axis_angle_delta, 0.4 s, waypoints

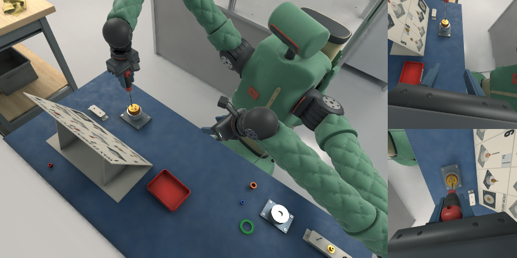R 632 -338 229, 0 -1 -100, 98 18 0, 32. L 547 31 270, 0 -67 -75, -100 0 0, 58. Base. Camera 936 282 900, -43 -36 -82, -73 68 8

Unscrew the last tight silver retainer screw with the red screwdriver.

right position: -0.1 -0.2 -0.2; rotation: 0.01 0.01 1.00 49.1; gripper: 0.0
left position: 0.0 0.0 0.0; rotation: 0.08 -0.06 0.99 0.3
base: 0.0 0.0 0.0
